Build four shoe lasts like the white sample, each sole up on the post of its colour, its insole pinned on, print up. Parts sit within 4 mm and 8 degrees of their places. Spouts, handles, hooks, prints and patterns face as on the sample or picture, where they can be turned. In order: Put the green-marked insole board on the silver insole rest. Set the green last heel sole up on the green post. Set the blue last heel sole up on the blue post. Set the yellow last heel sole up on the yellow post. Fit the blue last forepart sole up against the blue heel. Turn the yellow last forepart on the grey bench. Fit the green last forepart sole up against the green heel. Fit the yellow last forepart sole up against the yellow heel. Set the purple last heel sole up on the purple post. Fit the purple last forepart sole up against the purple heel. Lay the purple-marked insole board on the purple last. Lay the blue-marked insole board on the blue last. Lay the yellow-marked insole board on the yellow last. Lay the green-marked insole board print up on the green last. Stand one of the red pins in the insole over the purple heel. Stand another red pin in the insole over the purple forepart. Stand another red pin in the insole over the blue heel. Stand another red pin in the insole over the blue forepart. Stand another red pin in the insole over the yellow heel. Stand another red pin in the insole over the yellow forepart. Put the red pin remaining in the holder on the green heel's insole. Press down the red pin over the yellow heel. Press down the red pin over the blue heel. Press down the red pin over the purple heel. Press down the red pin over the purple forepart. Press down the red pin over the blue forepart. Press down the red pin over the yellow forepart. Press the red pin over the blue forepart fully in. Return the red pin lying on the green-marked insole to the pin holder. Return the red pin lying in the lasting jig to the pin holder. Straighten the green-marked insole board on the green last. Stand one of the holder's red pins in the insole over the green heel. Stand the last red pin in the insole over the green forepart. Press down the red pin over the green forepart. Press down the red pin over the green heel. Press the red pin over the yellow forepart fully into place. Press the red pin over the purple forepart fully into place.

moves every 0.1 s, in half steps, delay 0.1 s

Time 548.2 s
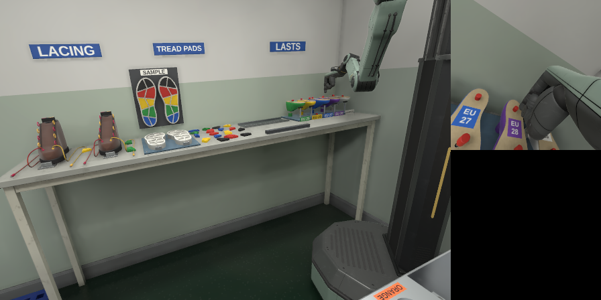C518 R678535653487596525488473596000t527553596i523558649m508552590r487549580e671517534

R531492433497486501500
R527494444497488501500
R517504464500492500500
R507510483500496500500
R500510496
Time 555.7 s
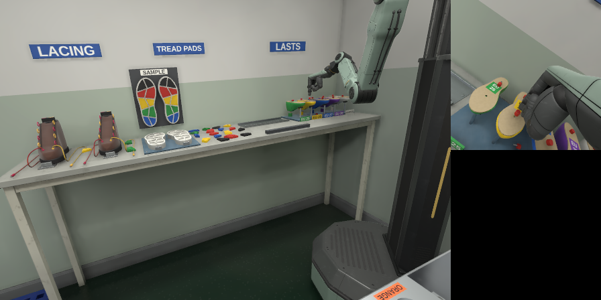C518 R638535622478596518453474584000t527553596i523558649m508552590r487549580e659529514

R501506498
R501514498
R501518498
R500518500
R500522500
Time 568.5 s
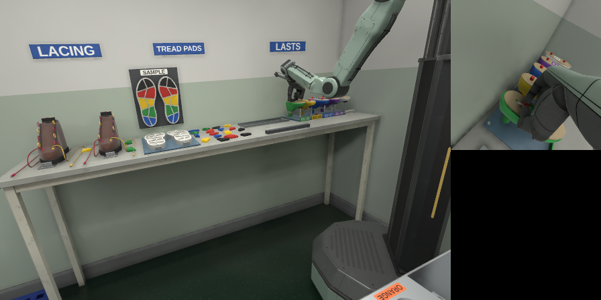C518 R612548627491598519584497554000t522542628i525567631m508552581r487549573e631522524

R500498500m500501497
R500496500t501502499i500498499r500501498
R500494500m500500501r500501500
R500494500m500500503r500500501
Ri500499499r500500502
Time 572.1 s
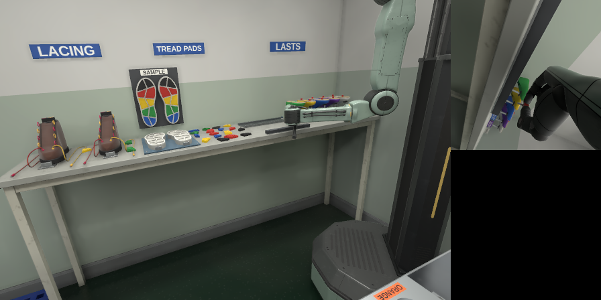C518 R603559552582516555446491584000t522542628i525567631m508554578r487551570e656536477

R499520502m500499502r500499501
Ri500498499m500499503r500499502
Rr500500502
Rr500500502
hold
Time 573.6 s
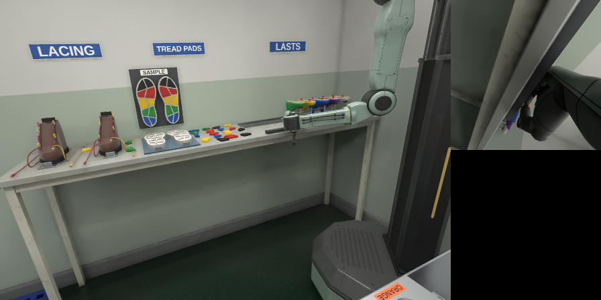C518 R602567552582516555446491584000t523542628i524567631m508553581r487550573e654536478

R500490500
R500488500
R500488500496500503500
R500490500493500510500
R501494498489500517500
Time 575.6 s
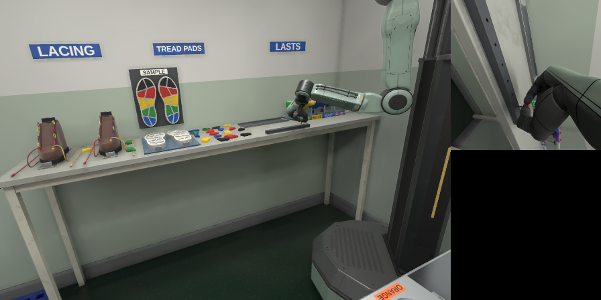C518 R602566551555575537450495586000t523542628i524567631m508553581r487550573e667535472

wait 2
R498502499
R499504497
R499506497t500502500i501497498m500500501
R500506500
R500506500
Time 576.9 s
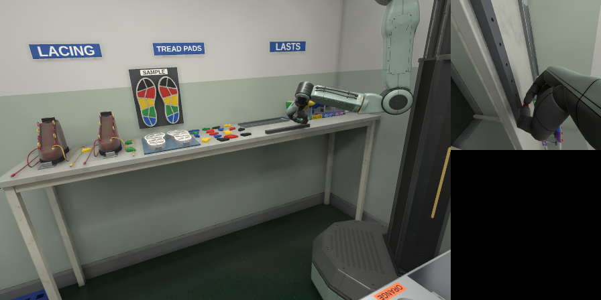C518 R602568551555575537450495586000t523542629i525567631m508553582r487550573e667535472

R500508500
R500508500t500502499i500498499
Rt500501500i500499500
Rt500499500i500501500
hold
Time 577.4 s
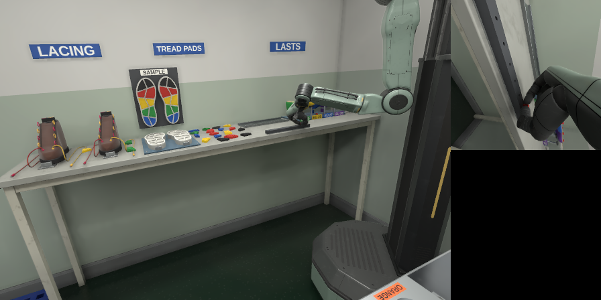C518 R602569551555575537450495586000t523542629i525567631m508553582r487550573e667535472

Rt500498500i500501500
Rt500498500i500502500
Rt500496500i499504500
Rt500492500i499508500m500500502r500499502
Rt500492501i499508500m500500505r500499504
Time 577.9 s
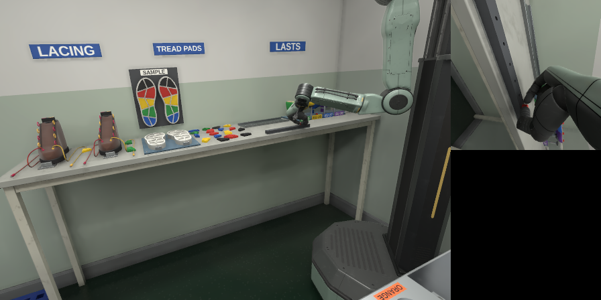C518 R602569551555575537450495586003t523539629i525570631m508553582r487550573e667535472

Rt500496500m500500506r500499505
Rt500501500r500499504
Rm500500503r500500503
Rr500500502
hold
hold
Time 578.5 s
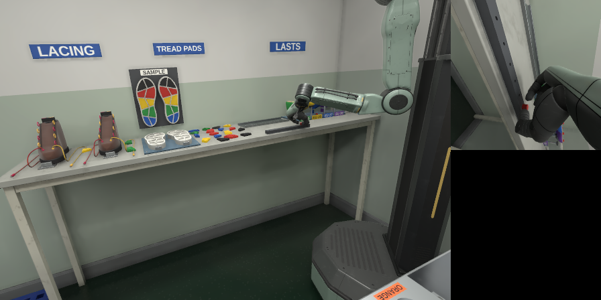C518 R602569551555575537450495586012t522534629i524578631m508552589r487548579e667535472

R500486500
R500472500
R501464503498504504500
R505460507498508508500
R511462517497518514500
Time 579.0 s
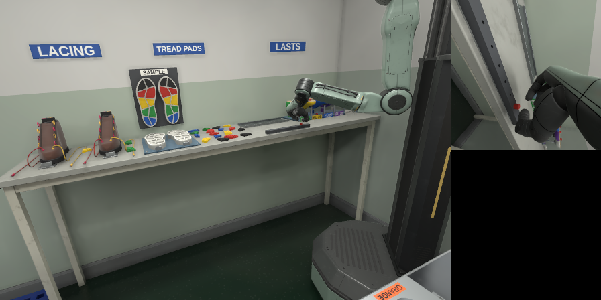C518 R602564551555576536451495587011t522534629i524578631m508552590r487548580e666535472

R517466527492528523500
R521466533490536531500
R524462535490542533500
R525460538490544533500
R526462536490542533500
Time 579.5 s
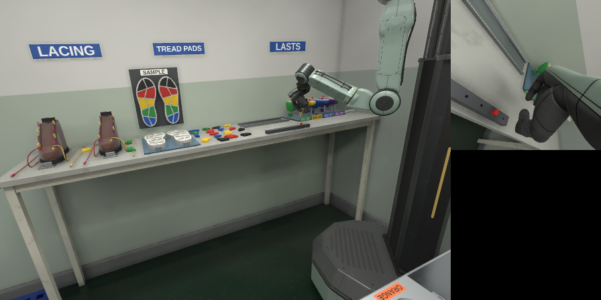C518 R607554558540591513483493598011t522534629i524578631m508552590r487548580e659536475

R524468531490536531500
R520474526493530526500
R513480518496522516500
R508488511498514508500
hold
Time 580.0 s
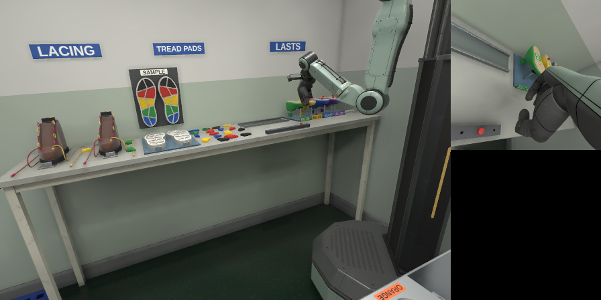C518 R611547565518598498512500599011t522534629i524578631m508552590r487548580e651536481

hold
R500500500500500500500
hold
hold
hold
Rt500497504i498505506
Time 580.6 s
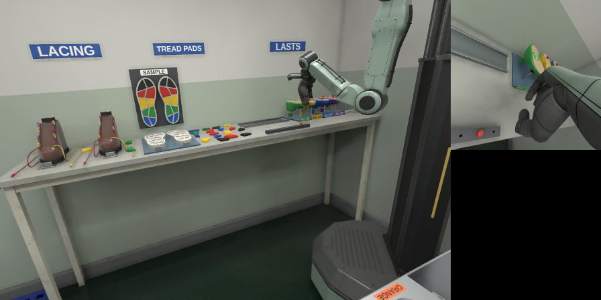C518 R611546565517598497514500599011t522534629i524578631m508552590r487548580e650536482

Rt500484515i496519516
Rt499468520i496536518
Rt499463513i498535510
Rt499471503i500525500
Rt498485499
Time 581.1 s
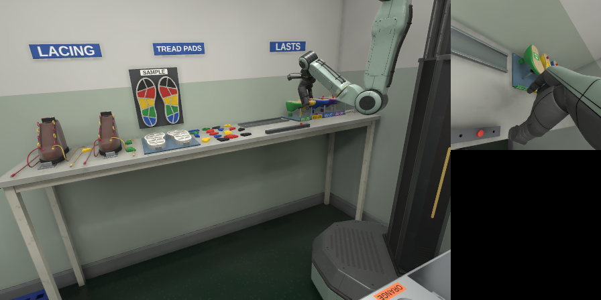C518 R611546565517598497514500599067t522499649i519618650m508552590r487548580e650536482

Rt498492499
hold
hold
R509500505504504502500
R518502509507510504500
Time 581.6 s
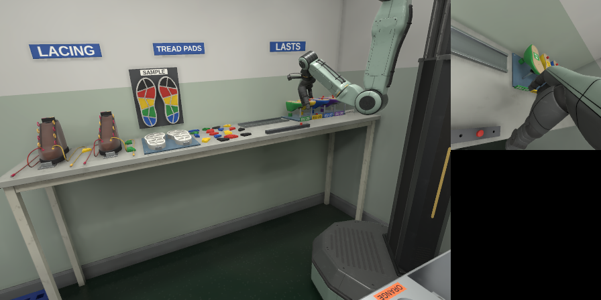C518 R611546565517599498514500599082t520487647i519625648m508552590r487548580e650536482

R535504516511520506500
R550504526516528508500
R566506534523538512500
R576508540529546513500
R580510542529548513500
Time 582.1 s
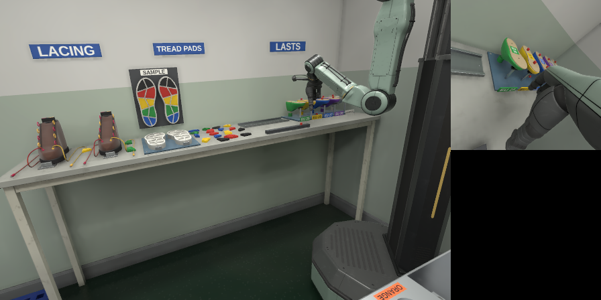C518 R622548571511599507536490593082t520487647i519625648m508552590r487548580e654536478

R582510543529548513500
R582512543531550514500
R581510544531550514500
R581510544531550514500
R581510544531550514500
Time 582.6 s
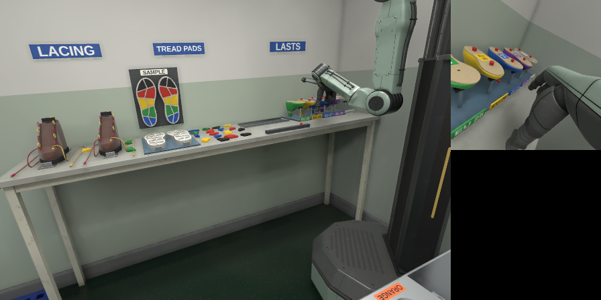C518 R647550585505594533578476557082t520487647i519625648m508552590r487548580e657536473

R579512543529550513500
R578512545529550513500
R578510545530550511500
R576510544529548513500
R565510539526542511500
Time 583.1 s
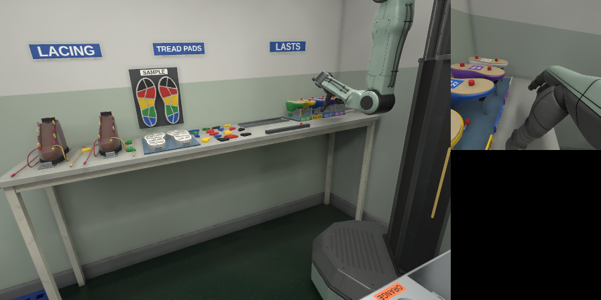C518 R669553598514583554597478508082t520487647i519625648m508552590r487548580e654536480

R553508532520536508500
R532510530515526506500
R510512528507514504500
R492518528504506502500
R482522529
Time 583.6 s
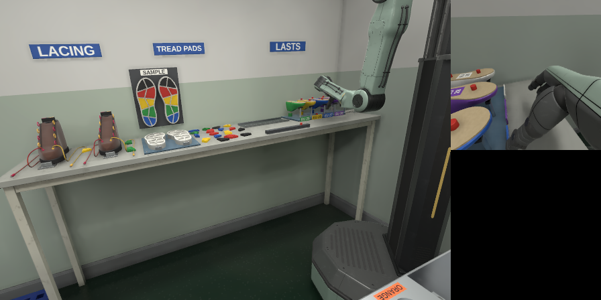C518 R679556607522576561597486482082t520487647i519625648m508552590r487548580e652535491

R477522531
R475522530
R479520527
R484516521
R492506511
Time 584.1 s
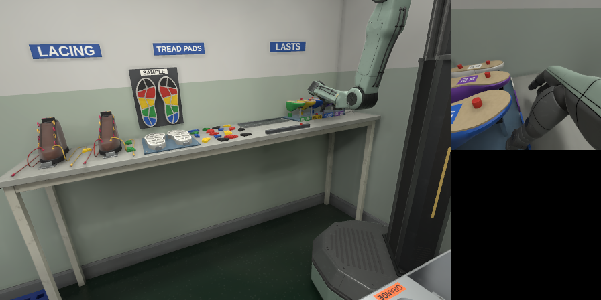C518 R673562616523576561597486481082t520487647i519625648m508552590r487548580e649533499

hold
R500500500
hold
hold
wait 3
R495500506
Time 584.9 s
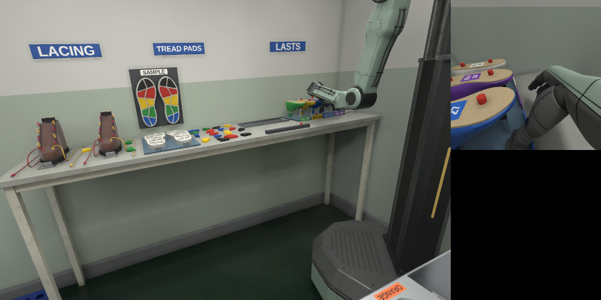C518 R672563616523576561597486481082t520487647i519625648m508552590r487548580e649533500

R488502514
R485504519
R485504519
R484504518
R484502518
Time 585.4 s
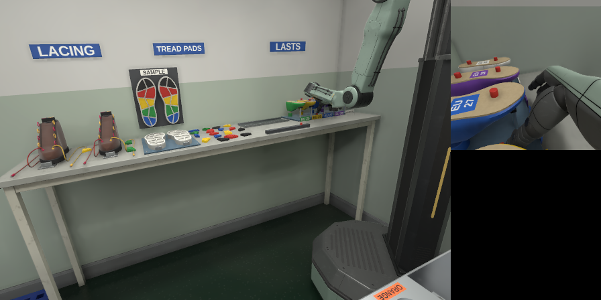C518 R669564621523576561597486481082t520487647i519625648m508552590r487548580e647532504

R486502518
R489502517
R490502515
R489502512
R493504510
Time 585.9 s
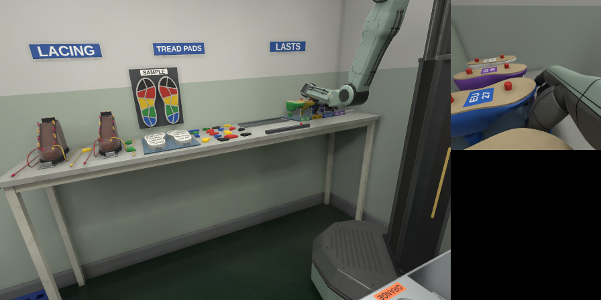C518 R666564625523576561597486481082t520487647i519625648m508552590r487548580e646530509

R497508505
R499510502
R500510500
R502508496
R505504496
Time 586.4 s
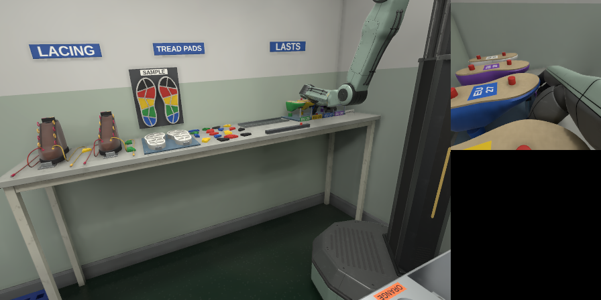C518 R665567626523576561597486481082t520487647i519625648m508552590r487548580e645530511

R505502496
R505500494
R505500494
R503500495
R503500495
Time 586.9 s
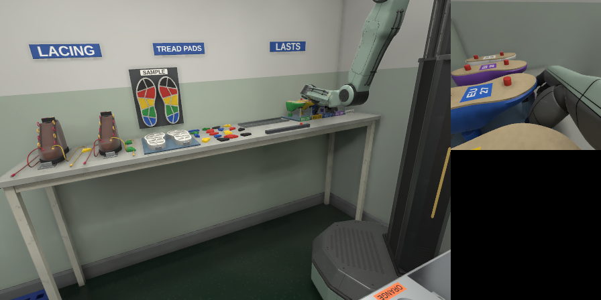C518 R666567625522576561597486481083t520487647i519625648m508552590r487548580e646530510

R503500495t498500500
R505500496
R505500496t498501500
R504500493
R504500493
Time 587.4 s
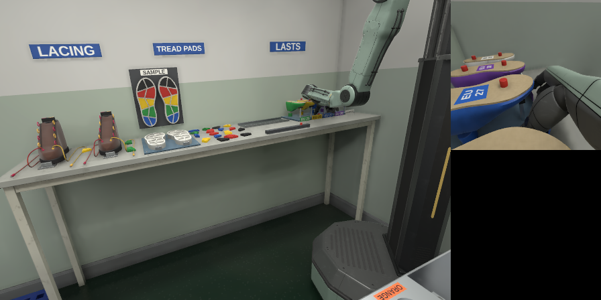C518 R667567624522576561597486481083t519486647i519625648m508552590r487548580e646531508

R505502496
R504502497t499501500
hold
hold
R500500500
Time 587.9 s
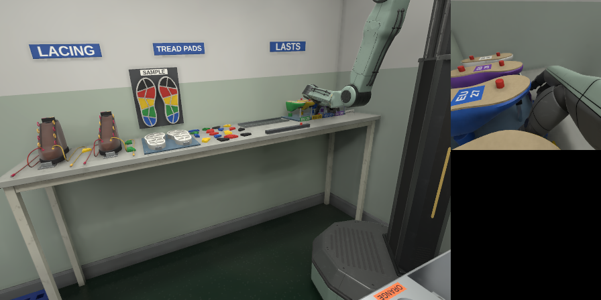C518 R668567623522576561597487481083t520486647i519625648m508552590r487548580e647531507

Rt498503500
Rt499505500
Rt499505501
Rt499504501
Rt499504501
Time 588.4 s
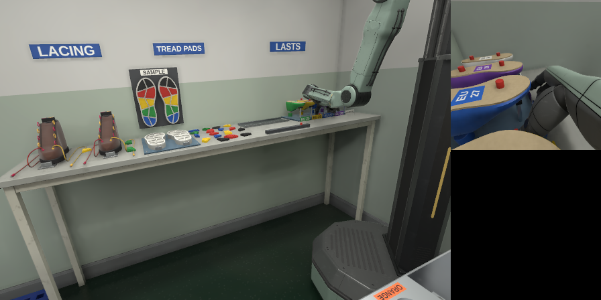C518 R668567623522576561597487481080t520490647i519625648m508552590r487548580e647531507

hold
hold
Rt498501500
hold
hold
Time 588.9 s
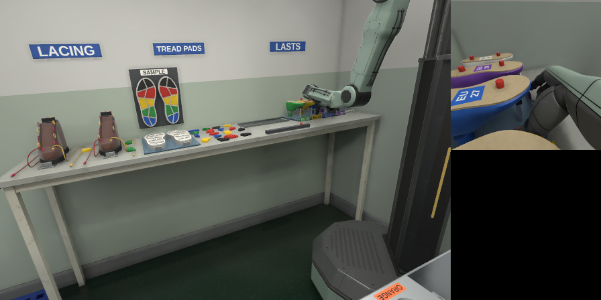C518 R668567623522576561597487481077t521492648i519625648m508552590r487548580e647531507

Rt498500500
hold
hold
hold
hold
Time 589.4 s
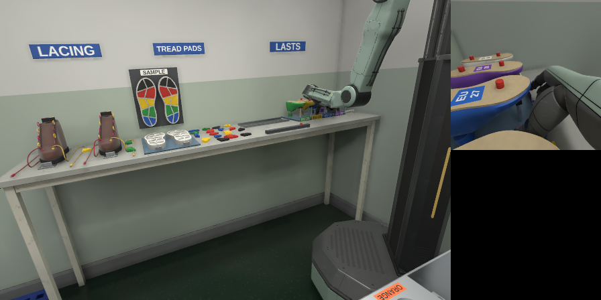C518 R668567623522576561597487481077t520492648i519625648m508552590r487548580e647531507

hold
hold
hold
hold
hold
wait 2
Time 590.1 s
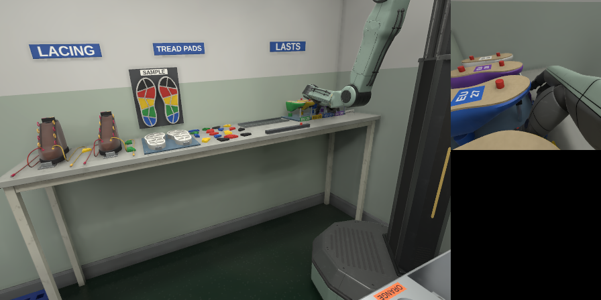C518 R668567623522576561597487481077t520492648i519625648m508552590r487548580e647531507

Rt497500500
hold
R501500498
R502500496
R505502496
R505502494
R506502492t498501500
R506500492
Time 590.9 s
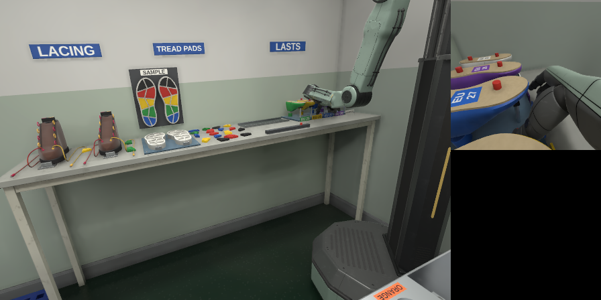C518 R669567622522576561597487481078t520491648i519625648m508552590r487548580e647531506

R506500492
R505500494
R505502494
R504502493
R504500493
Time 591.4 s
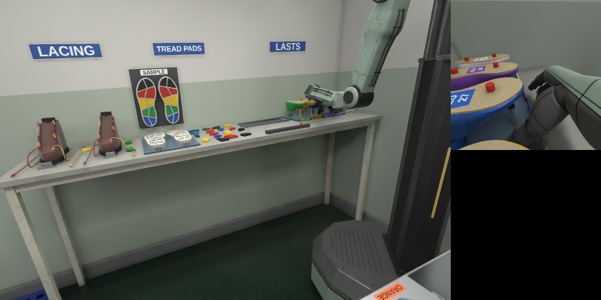C518 R670567620522576561597487481078t520491648i519625648m508552590r487548580e648532504

R505500496t498501500
R504500497499500497500
hold
Rt499501500
hold
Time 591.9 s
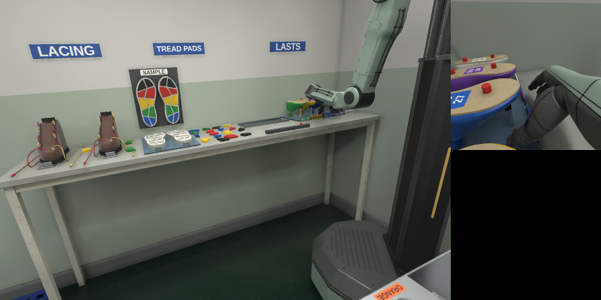C518 R671567619523576561597486481078t520491648i519625648m508552590r487548580e648532503

hold
hold
hold
hold
R500492500
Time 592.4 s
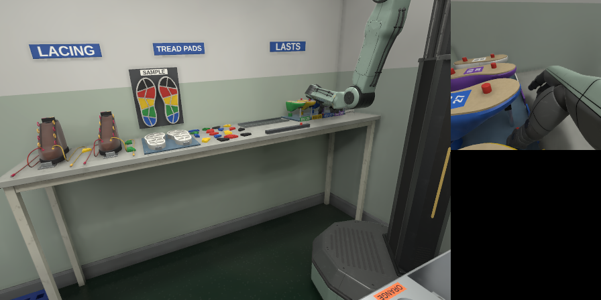C518 R671567619523576561597486481078t520492648i519625648m508552590r487548580e648532503

R500484500
R498478499t500497500
R498478499499500502500t500506501i500492502
R497482501t500509501i500489502
R496490500497500501500t500513500i500487501
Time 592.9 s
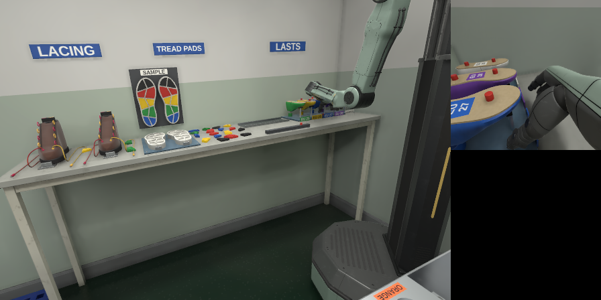C518 R671562618522576561597486481077t519491648i519623649m508552590r487548580e648532503

R494496499497500501500t500511500i500489500
R494498499497500501500t500511500i500490500
R494498499496500503500t500510500i500490500
Rt500511500i500489500
R496498498499500502500t500511500i500489500
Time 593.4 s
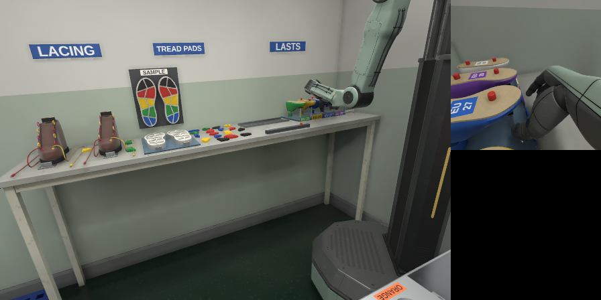C518 R669561618521578559597487482046t519512649i519601650m508552590r487548580e648532504

R495498497498500504500t500510500i500489500
R492498498496500503500t500509500i500490500
R494498499t500502500i500495500
R494500499497500501500t500502500i500496500
R495500497496500503500t501499500i500498500
